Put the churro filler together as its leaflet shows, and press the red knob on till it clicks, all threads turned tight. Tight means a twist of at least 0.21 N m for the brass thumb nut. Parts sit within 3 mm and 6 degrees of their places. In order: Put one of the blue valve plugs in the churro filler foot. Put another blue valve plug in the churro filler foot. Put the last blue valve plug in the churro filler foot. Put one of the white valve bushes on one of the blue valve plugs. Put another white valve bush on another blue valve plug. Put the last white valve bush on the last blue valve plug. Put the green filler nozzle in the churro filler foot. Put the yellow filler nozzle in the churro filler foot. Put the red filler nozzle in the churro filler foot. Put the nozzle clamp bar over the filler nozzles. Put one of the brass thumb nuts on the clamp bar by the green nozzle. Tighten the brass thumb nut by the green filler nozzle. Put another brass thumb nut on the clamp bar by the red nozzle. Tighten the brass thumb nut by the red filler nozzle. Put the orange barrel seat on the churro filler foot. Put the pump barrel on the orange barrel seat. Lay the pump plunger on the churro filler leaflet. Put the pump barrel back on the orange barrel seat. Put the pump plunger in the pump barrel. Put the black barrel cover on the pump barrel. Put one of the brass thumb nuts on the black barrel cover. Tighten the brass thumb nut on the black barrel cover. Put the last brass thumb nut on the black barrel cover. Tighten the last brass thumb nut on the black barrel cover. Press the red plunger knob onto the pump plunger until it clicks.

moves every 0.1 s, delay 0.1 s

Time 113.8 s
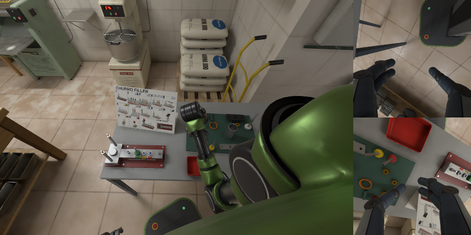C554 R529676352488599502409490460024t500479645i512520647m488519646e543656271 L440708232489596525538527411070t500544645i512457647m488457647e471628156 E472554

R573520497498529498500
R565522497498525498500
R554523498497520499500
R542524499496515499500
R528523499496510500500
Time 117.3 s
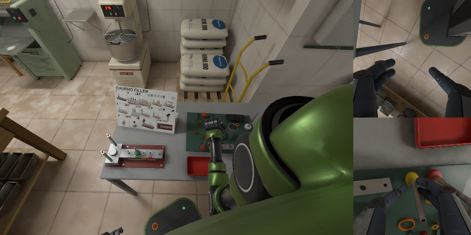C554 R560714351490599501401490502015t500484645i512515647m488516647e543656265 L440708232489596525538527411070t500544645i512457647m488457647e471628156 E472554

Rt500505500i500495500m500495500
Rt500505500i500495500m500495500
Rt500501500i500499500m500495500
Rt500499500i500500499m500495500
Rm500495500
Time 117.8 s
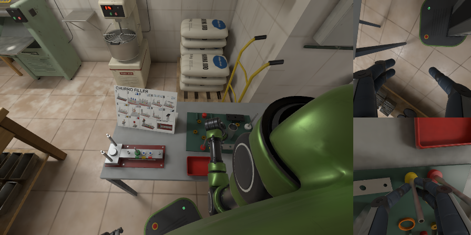C554 R560714351490599501401490502006t500488646i512512648m488508647e543656265 L440708232489596525538527411070t500544645i512457647m488457647e471628156 E472554

Rt500506498i500494498m500498499
Rt500510496i500491497m500497497
Rt500513495i500489497m500495497
Rt500510495i500489496
Rt500509496i500488495
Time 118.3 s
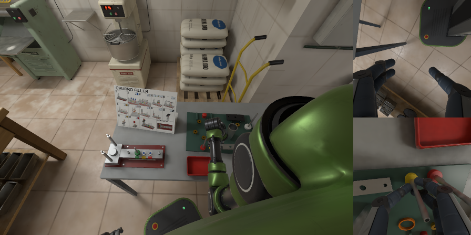C554 R560714351490599501401490502000t500491645i512513647m488503644e543656265 L440708232489596525538527411070t500544645i512457647m488457647e471628156 E472554

Rt500508497i500487495
hold
hold
R500495499
R500488499498499500500
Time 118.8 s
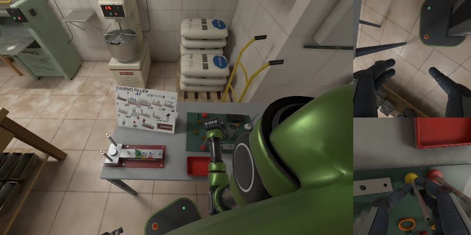C554 R560714351490599501401490502000t500491645i512513647m488502644e543656265 L440708232489596525538527411070t500544645i512457647m488457647e471628156 E472554

R500477500492496501500
R499466502486492503500
R498451503486485504500
R496437503489479504500
R492426503497473503500
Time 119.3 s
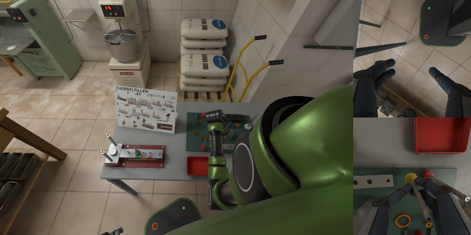C554 R560702351487598488401487494000t500491645i512513647m488502644e544656271 L440708232489596525538527411070t500544645i512457647m488457647e471628156 E472554

R487420504503470503500
R477421506508467502500
R465427510511465501500
R449449516511464500500
R436473521511464500500
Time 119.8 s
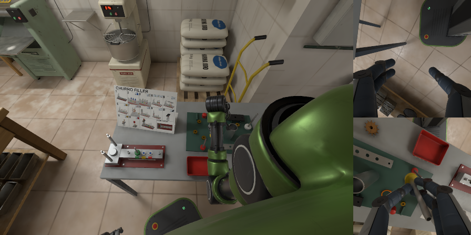C554 R552673354491599489413486453000t500491645i512513647m488502644e543656276 L440708232489596525538527411070t500544645i512457647m488457647e471628156 E472554

R426497523510465501500
R421512521509466501500
R419521516508468502500
R418526511506470502500
R418527504504473502500
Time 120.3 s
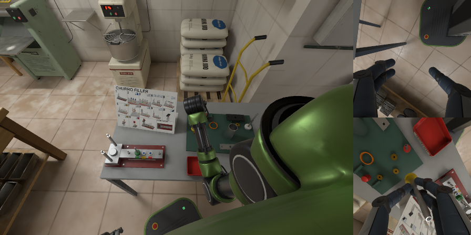C554 R524672363494600497444495418000t500491645i512513647m488502644e541656277 L440708232489596525538527411070t500544645i512457647m488457647e471628156 E472554

R417528498502475502500
R418528491501478501500
R418528485499480501500
R420527478498482500500
R422527471496484499500
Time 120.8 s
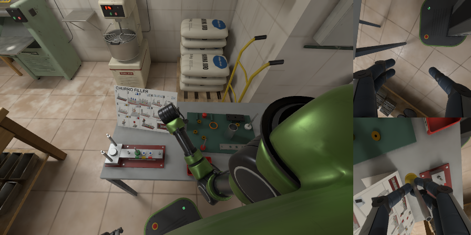C554 R492683361494600497473496404000t500491645i512513647m488502644e537656279 L440708232489596525538527411070t500544645i512457647m488457647e471628156 E472554

R425526465495486498500
R429525462494488498500
R435523461494490497500
R442521464494491497500
R451518468495493496500
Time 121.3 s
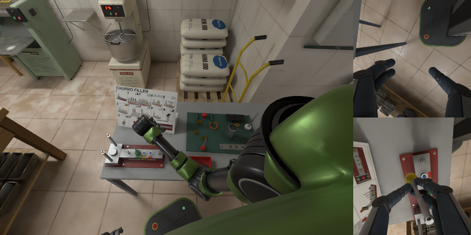C554 R464693348499600490490490401000t500491645i512513647m488502644e528654282 L440708232489596525538527411070t500544645i512457647m488457647e471628156 E472554

R460516474495495496500t500507497i500486494
R472515481496497496500
R483513488
R492510493
R497505497499499500500
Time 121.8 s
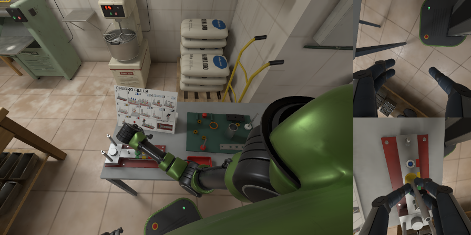C554 R451699340505599485495485401000t500491645i512512647m488502644e519652285 L440709232489596525538527411070t500544645i512457647m488457647e472628156 E472554

hold
hold
hold
R501506500
R501511499
R501514499
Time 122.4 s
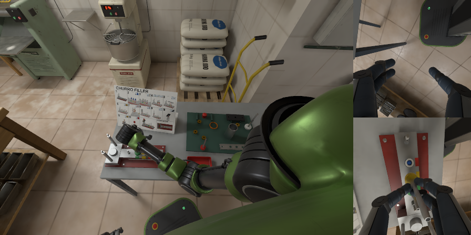C554 R450700339505599484496484401000t500491645i512512647m488502644e519651285 L440709232489596525538527411070t500544645i512457647m488457647e472628156 E472554

R501512499
R501510500
R501508500
R501506500
hold
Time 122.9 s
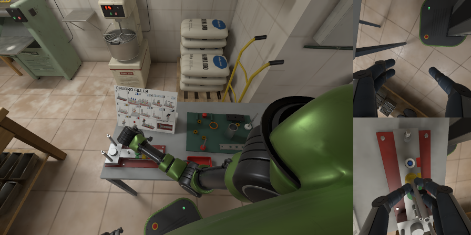C554 R450705339505599484496484401000t500491645i512512647m488502644e519652285 L440708232489596525538527411070t500544645i512457647m488457647e472628156 E472554

hold
hold
Rt500504498i500492497m500499499
Rt500501500i500499500m500499500
Rt500499500i500501500m500502500
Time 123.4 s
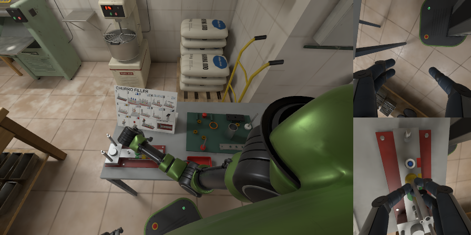C554 R450706340505599484496484401000t500491645i512513647m488502644e519652285 L440709232489596525538527411070t500544645i512457647m488457647e471628157 E472554

Rt500497500i500502500m500503500
Rt500496500i500503499m500504500
Rt500492500i500506499m500511501
Rt500492500i500507499m500513502
Ri500504500m500511502
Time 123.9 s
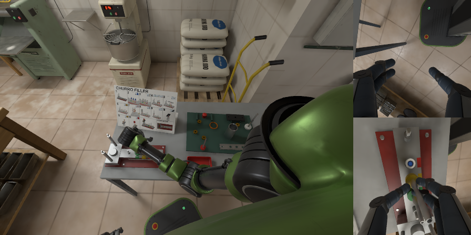C554 R450706339505599484496484401009t500486645i512517647m488507644e519652285 L440708232489596525538527411070t500544645i512457647m488457647e472628156 E472554

Ri500499500m500507501
Rt500498501i500498500m500504501
hold
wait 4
R502499499
hold
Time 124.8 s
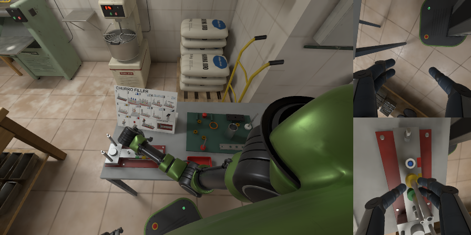C554 R450706339505599484496484401022t500479646i512519646m488519646e519652285 L440708232489596525538527411070t500544645i512457647m488457647e472628156 E472554

hold
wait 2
R500495500
R500488500
R500477500
R501467499
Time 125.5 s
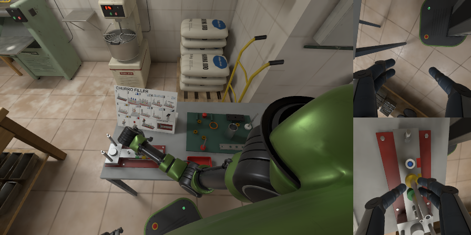C554 R450705339505599484496484401022t500479646i512519646m488519646e519652285 L440708232489596525538527411070t500544645i512457647m488457647e472628156 E472554

R501454499
R504445500500501500500
R520446503499504498500
R540453506498508496500
R558463509497512496500
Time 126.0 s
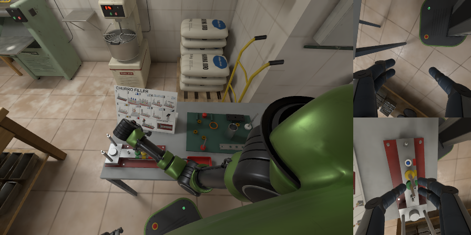C554 R451688340505599484495485401022t500479646i512519646m488519646e518651286 L440709232489596525538527411070t500544645i512457647m488457647e472628156 E472554

R569470510498515497500m500501500
R575477511499518498500
R577481511500520499500
R578486510500523499500
R577490510501524500500t500499500i500501500
